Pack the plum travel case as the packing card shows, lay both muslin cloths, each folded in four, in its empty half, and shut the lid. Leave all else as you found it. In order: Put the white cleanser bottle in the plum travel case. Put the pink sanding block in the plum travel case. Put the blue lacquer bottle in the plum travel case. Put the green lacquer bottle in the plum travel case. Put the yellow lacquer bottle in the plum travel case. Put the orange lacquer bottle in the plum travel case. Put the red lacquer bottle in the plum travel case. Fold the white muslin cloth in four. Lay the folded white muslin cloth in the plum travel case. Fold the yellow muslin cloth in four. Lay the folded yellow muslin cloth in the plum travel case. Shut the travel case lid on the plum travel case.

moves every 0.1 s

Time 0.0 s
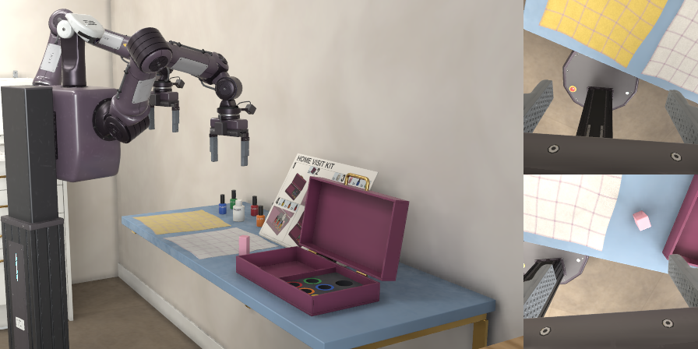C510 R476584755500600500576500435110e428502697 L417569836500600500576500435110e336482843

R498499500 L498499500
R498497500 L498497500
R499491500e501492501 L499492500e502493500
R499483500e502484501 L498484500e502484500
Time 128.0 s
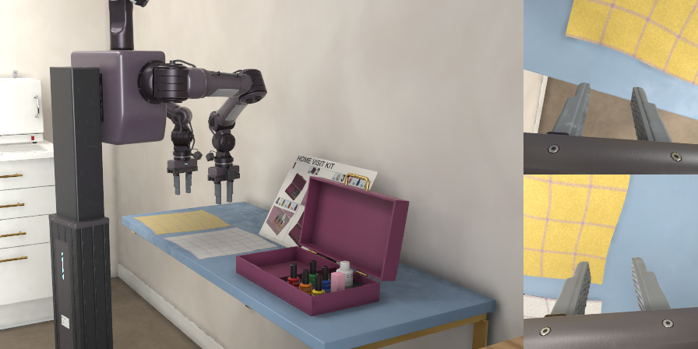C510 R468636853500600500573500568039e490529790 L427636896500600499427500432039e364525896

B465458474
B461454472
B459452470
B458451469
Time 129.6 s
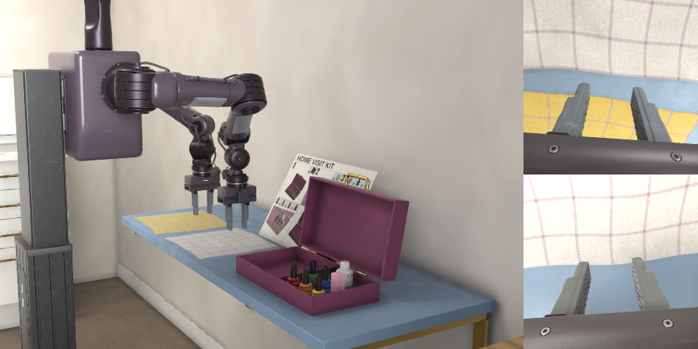C510 R482636766500600500587500550039e490529701 L451636817500600499414500450039e390525830

hold
hold
hold
hold
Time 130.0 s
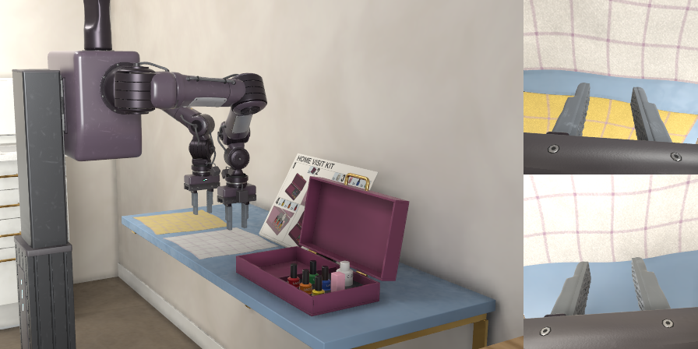C510 R482635764500600500587500550039e490529700 L451636816500600500414500450039e390525830

hold
R502510497 L502510498
R504522495 L504520497
R505529495 L506527497
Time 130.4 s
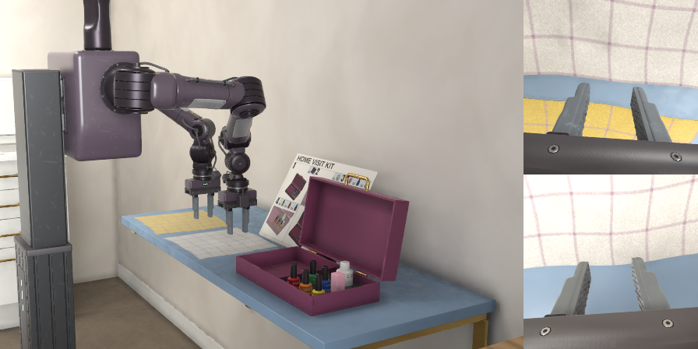C510 R482640764500600500587500550039e489532700 L452641815500600500414500450039e393528830

R505529496 L506528497
R504523496 L503522498
R501514498 L501514498
R499510498 L499510498
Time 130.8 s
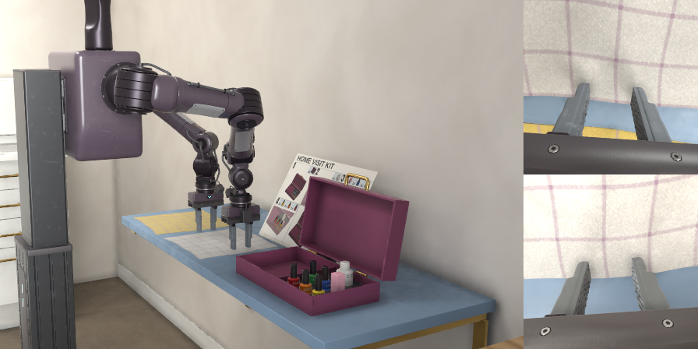C510 R484651763500600500587500550039e487539701 L454651815500600500414500450039e397534827

R499509499 L499508499
R500505499 L499505500
hold
hold
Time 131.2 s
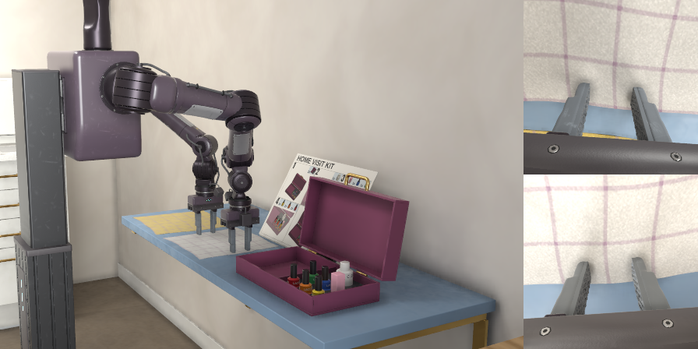C510 R484653763500600500587500550039e487540702 L454653815500600500414500450039e398535827

L500501499
R500501499500500500497 L500500499500500500497
hold
hold
R500501498500500500497 L499500499500500500497
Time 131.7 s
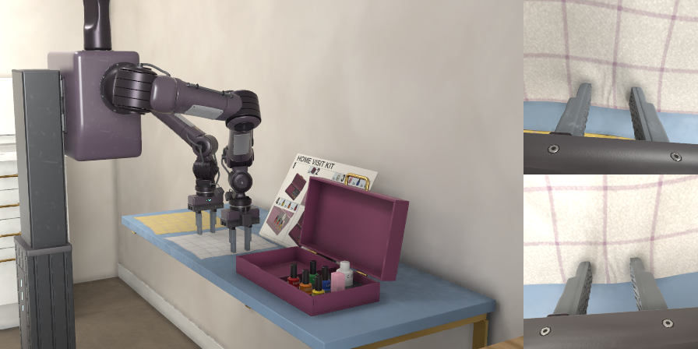C510 R484653763500600500587500550034e486540702 L454653815500600500414500450034e398535827

L499500499
R499501498500500500497 L499500499500500500497
hold
R500501498500500500497 L499500499500500500497
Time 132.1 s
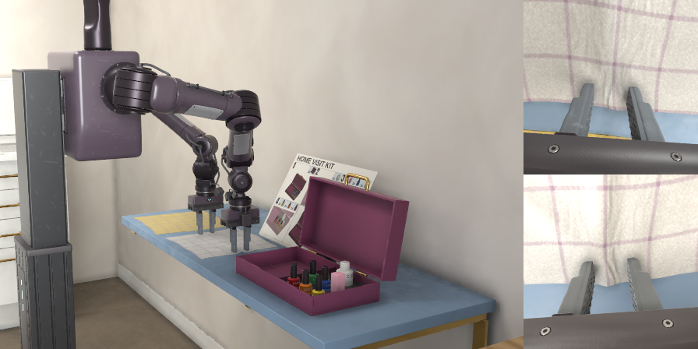C510 R484653763500600500587500550029e487540702 L454653815500600500414500450029e398535827

hold
R500501498500500500497 L499500499500500500497
hold
R500501498500500500497 L499500499500500500497
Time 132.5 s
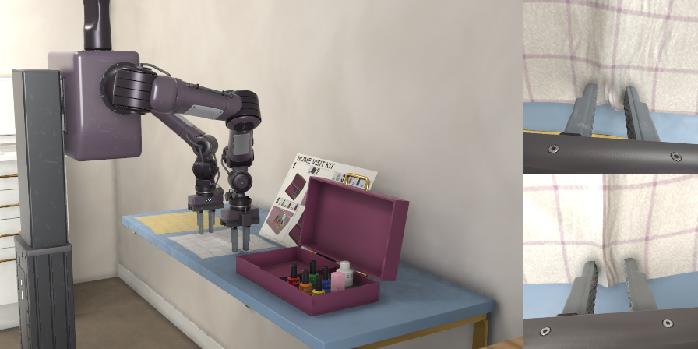C510 R484653763500600500587500550023e487540702 L454653815500600500414500450023e398535827

hold
R500501498500500500497 L499500499500500500497
hold
R500501498500500500497 L499500499501500500497
